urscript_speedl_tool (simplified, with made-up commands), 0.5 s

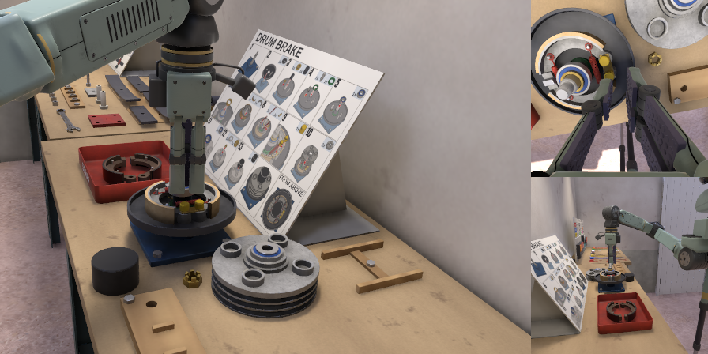R -87 283 656, 0 100 0, 20 0 -98, 15. Base. Camera 410, 3 39 92, 100 -7 0

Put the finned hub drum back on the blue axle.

speedl(in_tool([0.091, 0.070, -0.018, 0.03, 0.07, -1.54]), a=5)
rq_move(129)
set_base([0.000, 0.000, 0.000])
